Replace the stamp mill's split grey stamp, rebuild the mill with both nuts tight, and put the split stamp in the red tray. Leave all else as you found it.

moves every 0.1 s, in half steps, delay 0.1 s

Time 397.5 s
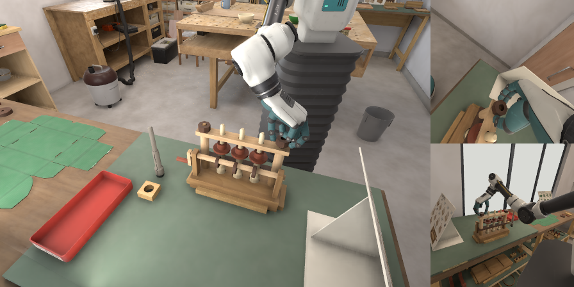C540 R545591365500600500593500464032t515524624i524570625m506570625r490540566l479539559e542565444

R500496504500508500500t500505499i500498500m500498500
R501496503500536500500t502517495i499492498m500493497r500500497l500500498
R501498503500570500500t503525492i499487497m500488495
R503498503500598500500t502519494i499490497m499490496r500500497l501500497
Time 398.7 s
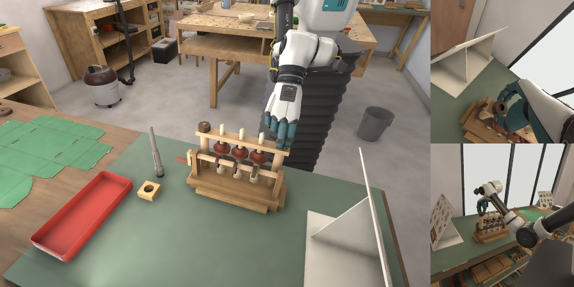C540 R545591366501600500450500413027t515527624i524568625m506569625r490540558l479540553e572580455

R503496499502624501500t502521493r499501499l500501499
R503496499502620501500l500501499
R503496499502620501500r500501499
R503496499502612501500
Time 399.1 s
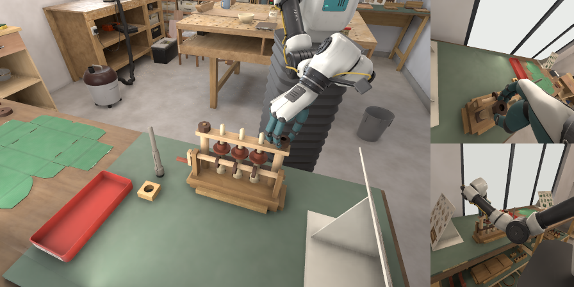C540 R545591365501600499402501480027t514527624i523568625m506569625r490541557l478542551e577568444

R502496501502600501500
R502496501502574501500t502511497i499495499m500494498
R504496502502540501500t501500500i500500501m500499500
Rt501498500i500502500m500502500
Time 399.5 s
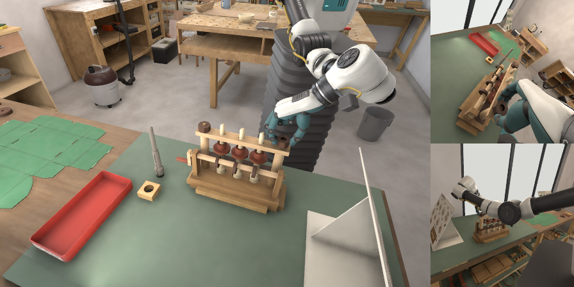C540 R545591365499600499408500540028t513526624i523569625m506570625r490542556l478542551e576554434

R503496503503498499500t501496500i500504500m500504500
R503496503501476498500t501493500i500506499m500505499r500499502l500499501
R503496503501446498500t501493500i500507500m500505500r500497503l501497503
R505498504500418500500i500503500m500502500r500499506l500498505
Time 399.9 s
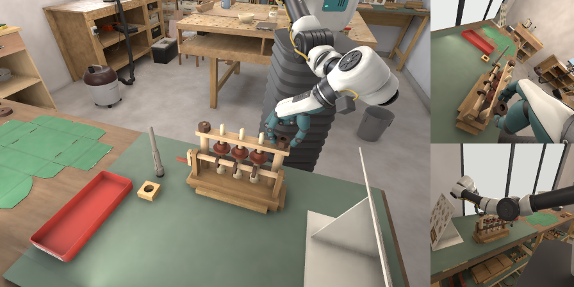C540 R545591365500600500405500531038t514521624i523574625m506574624r490541557l478541552e577559437

R504496506500398500500t501498501m500500501l500499503
R502496505499386502500r500500503l500500502
R500496504499382502500r500500502l500500502
R500498504499378502500r500500502
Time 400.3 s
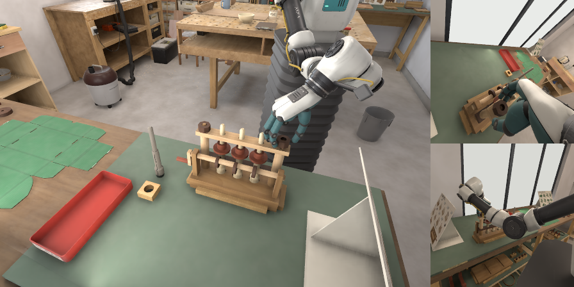C540 R545591365501600500412501453043t515518625i523575625m506575625r491540563l478539556e577575450

R500496504499374502500r500500502
R501496503499374502500r500500502l501500502
R501496503500380500500
R503496503500382500500
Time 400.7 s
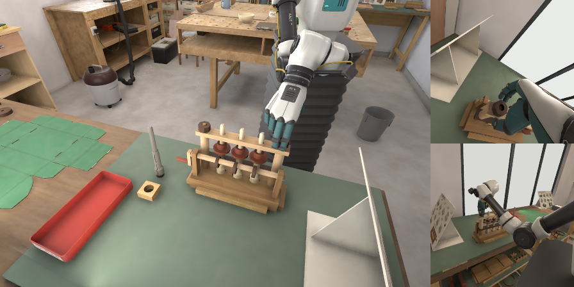C540 R545592366499600500467500405043t515518625i523575625m506575625r491540565l479539558e564582457

R501496503501382498500l500500501
R501496503501382498500
R499494502501380498500
R501494503501382498500t500505500i500496501m500495500
